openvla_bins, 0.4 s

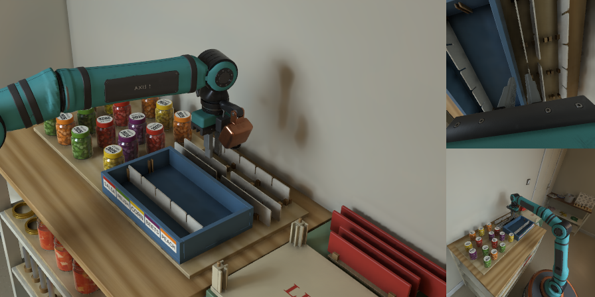R -25 6 1520, -3 85 52, 77 -31 55, 20. Camera 946, 3 -85 -53

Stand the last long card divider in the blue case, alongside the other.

176 125 174 128 128 128 46
